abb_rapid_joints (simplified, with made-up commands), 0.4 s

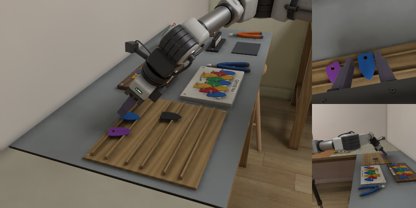R joints 33 96 -95 101 -122 76 81, 862 141 848, 61 -7 -79, -11 -99 0, 40. Torso joints 540. Camera 598 741 1230, 26 -83 -50, -96 -28 -4
MoveAbsJ [32.7,96.3,-94.6,101.4,-122.2,75.9,81.1], v10, fine, tool0;
g_MoveTo 39.6;
Set_torso [539.9];

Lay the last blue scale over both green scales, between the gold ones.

MoveAbsJ [31.9,95.3,-96.0,100.9,-123.8,75.8,82.2], v40, fine, tool0;
